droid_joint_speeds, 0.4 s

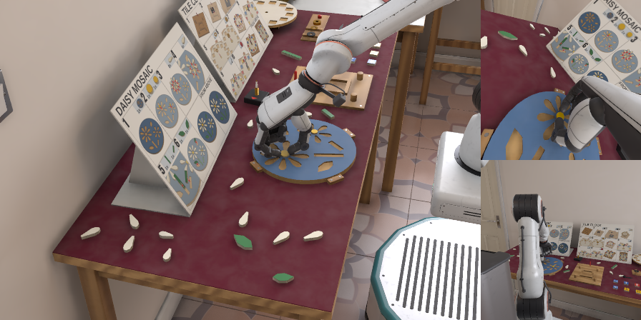R joints -24 4 117 -8 30 -9, 555 237 12, -6 -5 -100, 90 42 -7, 6, tips 24 46 155, 25 83 157, 9 62 97, -14 58 87, -30 57 78. Torso joints 321. Base. Camera 241 1462 969, 26 -75 -61, -95 -31 -3

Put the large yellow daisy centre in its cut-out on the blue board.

[0.01, 0.00, 0.00, 0.03, 0.00, -0.05, 0.95, -0.001, -0.009, 0.003, 0.000, 0.008, 0.003, 0.000, 0.000, 0.000, 0.000, 0.000, 0.000, 0.000, 0.000, 0.000, 0.000, 0.000, 0.000, 0.000]
